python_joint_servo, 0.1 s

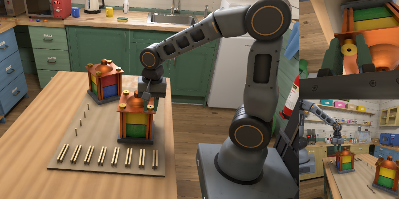R joints 25 0 125 0 55 -118, 365 -142 177, 0 0 -100, 100 5 0, 24. Torso joints 512. Base. Camera 363 598 649, 1 -86 -52, -100 -4 5
arm.servo_j([0.437, 0.008, 2.173, 0.004, 0.959, -2.055])
arm.gripper.move(0.024)
torso.move(0.512)
base.move(0.000, 0.000, 0.000)

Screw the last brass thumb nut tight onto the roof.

arm.servo_j([0.440, 0.009, 2.174, 0.003, 0.956, -1.563])
arm.gripper.move(0.000)
